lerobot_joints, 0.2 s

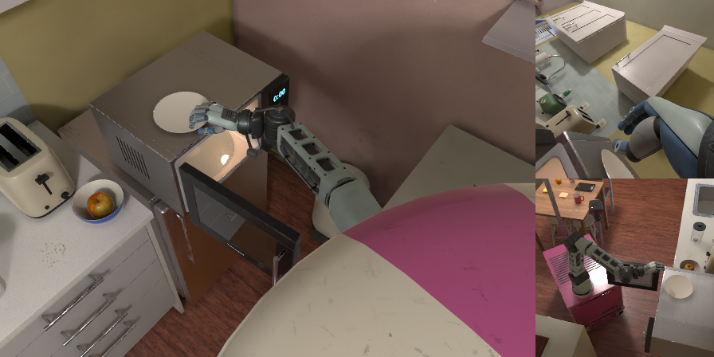R joints -13 7 10 93 -87 -53 74, 777 331 304, 25 74 -63, 7 63 77, 15, tips 13 28 103, 17 55 104, 3 57 105, -11 59 102, -23 61 91. Camera -19 220 1117, 60 -6 -79, -8 -100 1
{"j1.pos": -12.8, "j2.pos": 6.9, "j3.pos": 10.5, "j4.pos": 92.6, "j5.pos": -86.6, "j6.pos": -52.9, "j7.pos": 73.6, "grip.pos": 19, "thumb_x.pos": 13.0, "thumb_y.pos": 28.0, "thumb_z.pos": 102.9, "index_x.pos": 17.3, "index_y.pos": 54.7, "index_z.pos": 104.3, "middle_x.pos": 3.3, "middle_y.pos": 56.7, "middle_z.pos": 104.8, "ring_x.pos": -10.7, "ring_y.pos": 59.0, "ring_z.pos": 102.1, "little_x.pos": -22.8, "little_y.pos": 60.9, "little_z.pos": 91.4}

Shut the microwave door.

{"j1.pos": -14.4, "j2.pos": 1.9, "j3.pos": 11.5, "j4.pos": 97.8, "j5.pos": -89.2, "j6.pos": -50.2, "j7.pos": 74.3, "grip.pos": 32, "thumb_x.pos": 12.7, "thumb_y.pos": 20.7, "thumb_z.pos": 104.4, "index_x.pos": 18.1, "index_y.pos": 58.9, "index_z.pos": 105.2, "middle_x.pos": 3.2, "middle_y.pos": 58.9, "middle_z.pos": 105.8, "ring_x.pos": -10.7, "ring_y.pos": 59.7, "ring_z.pos": 102.1, "little_x.pos": -22.8, "little_y.pos": 60.8, "little_z.pos": 91.4}
